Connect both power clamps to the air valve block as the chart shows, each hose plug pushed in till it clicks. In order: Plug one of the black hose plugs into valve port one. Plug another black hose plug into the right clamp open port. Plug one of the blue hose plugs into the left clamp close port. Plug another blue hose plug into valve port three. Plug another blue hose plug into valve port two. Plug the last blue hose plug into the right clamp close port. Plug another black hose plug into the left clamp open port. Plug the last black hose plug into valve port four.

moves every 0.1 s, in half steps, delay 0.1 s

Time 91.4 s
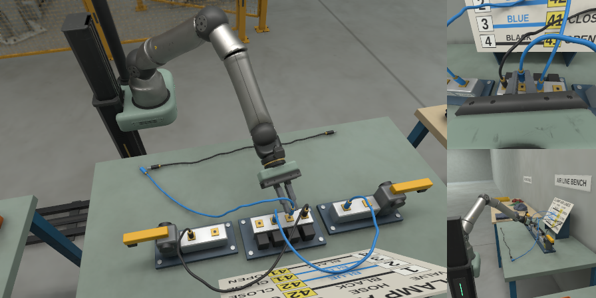C549 R543675341528542414405500469013e490597455

R501516502
R501518502
R500520500
R500518500
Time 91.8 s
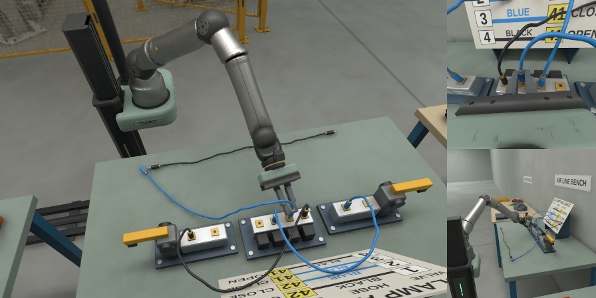C549 R544679342528542414405500469013e491599454

R500520500
R500526500
R500526500
R500524500
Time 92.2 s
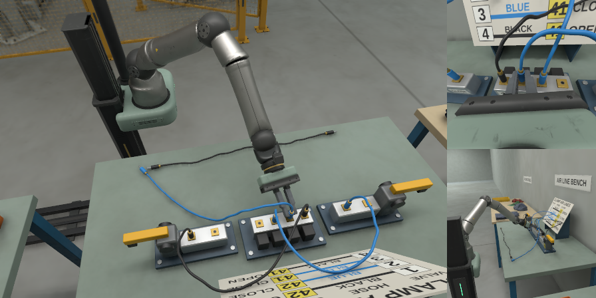C549 R544682342528541413405501469013e492600453

R500528500
R500530500
R500528500
R500528500
